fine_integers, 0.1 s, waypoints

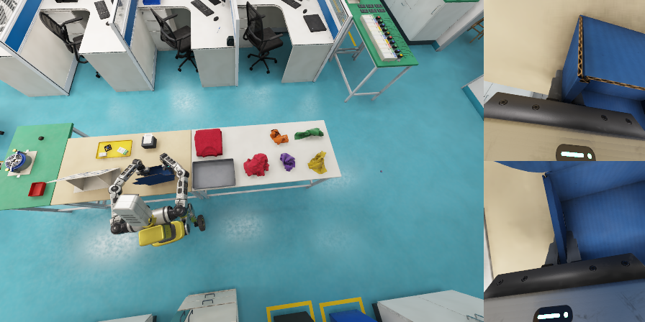R 476 -127 31, -47 1 -88, 3 100 0, 9. L 485 113 28, -46 2 -89, -4 -100 0, 9. Base. Camera -149 -611 1682, 32 -13 -94, -27 -96 4
47580,-12712,3110,-461,-26554,-44,936,48542,11265,2820,-30411,559,7360,936,0,0,0

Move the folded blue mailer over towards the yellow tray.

47375,-12466,775,-424,-26187,-154,775,48367,11131,2768,-30221,649,8106,608,-7,9,4
